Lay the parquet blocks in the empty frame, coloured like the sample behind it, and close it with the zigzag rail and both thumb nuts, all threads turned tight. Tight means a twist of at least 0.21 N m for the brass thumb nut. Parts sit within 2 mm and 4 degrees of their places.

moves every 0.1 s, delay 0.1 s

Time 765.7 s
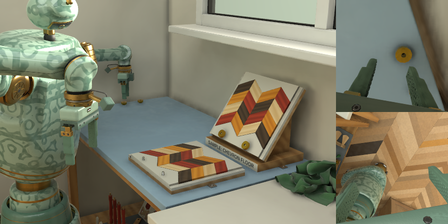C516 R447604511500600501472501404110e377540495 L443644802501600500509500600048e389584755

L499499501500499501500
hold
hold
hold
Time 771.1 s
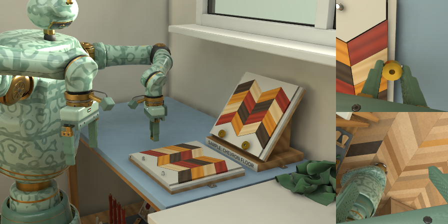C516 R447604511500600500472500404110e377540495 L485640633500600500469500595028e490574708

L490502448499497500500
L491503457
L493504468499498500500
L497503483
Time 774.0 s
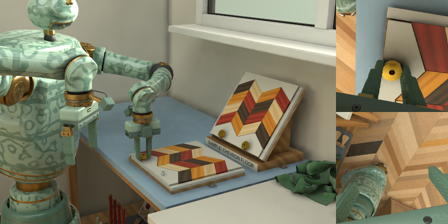C516 R447604511500600501472501404110e376540495 L477647609500600500595500532027e492589679

L501501500501556500500e496516500
L501501500501556500500
L500501500500555500500
L500501500500555500500
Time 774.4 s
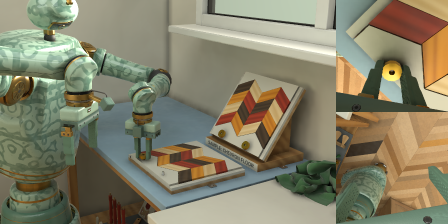C516 R447604511500600501472501404110e377540495 L477647609500600501587501451027e490595679

L500501501500555500500e494516500
L500501501500555500500
L501501501501555500500
L501501501501555500500e493516498
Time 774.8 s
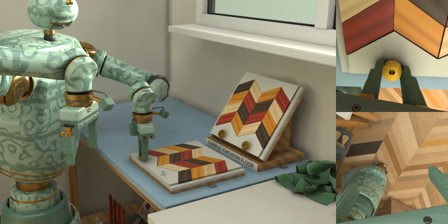C516 R447604511500600501472501404110e376540495 L477647608500600500523500403027e488601679

L501501501500556500500
L501501501500555500500
L501501501501555500500e492515497
L501501501501555500500
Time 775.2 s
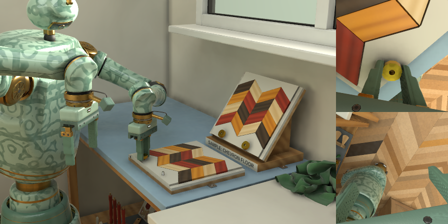C516 R447604511500600501472501404110e376540495 L477647608500600500443500418027e486607678

L501501501500556500500e495508499
L501501501500555500500e499502501
L501501501500555500500e500501501
L501501502500552500511e500500501
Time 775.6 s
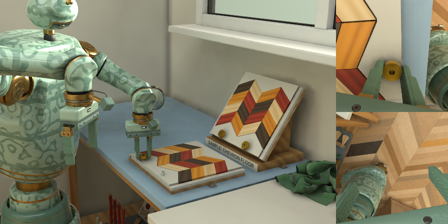C516 R447604511500600501472501404110e377540495 L477647608500600500400500498027e483611678

L501501502500532500500
L500501501500511500500
hold
L500499500
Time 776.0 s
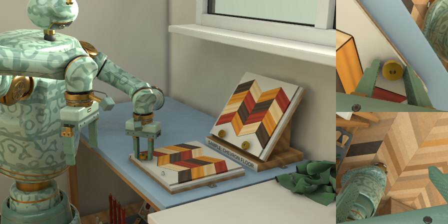C516 R447604511500600501472501404110e377540495 L477647609500600500407499536038e483611678

hold
hold
hold
L499499500500477500500
L499499500500454500500
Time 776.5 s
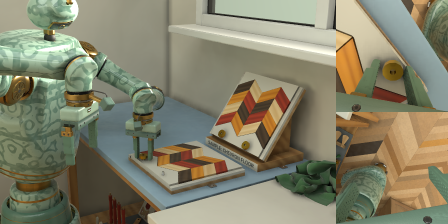C516 R447604511500600501472501404110e377540495 L477647609500600500407500536038e483611678

L500500500500446500500
L500500500500446500500e507487502
L500499501500445500500
L499499501500445500500
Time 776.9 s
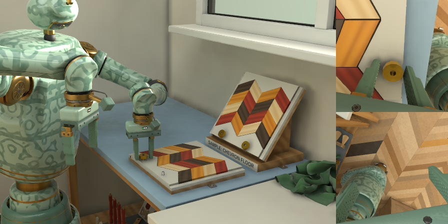C516 R447604511500600501472501404110e377540495 L477647609500600501408500462038e487604679

L499499500500446499500e505487501
L499499500500446499500
L500499500499445500500
L500500500499445500500
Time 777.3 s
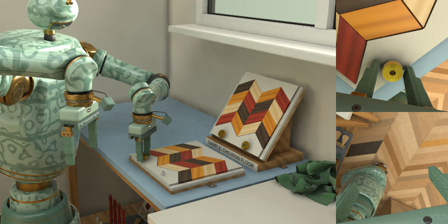C516 R447604511500600501472501404110e377540495 L477647609500600501467501406038e489598679

L499500500500446500500e503489499
L499499500500446500500
L500499500499445500500
L500499500499445500500
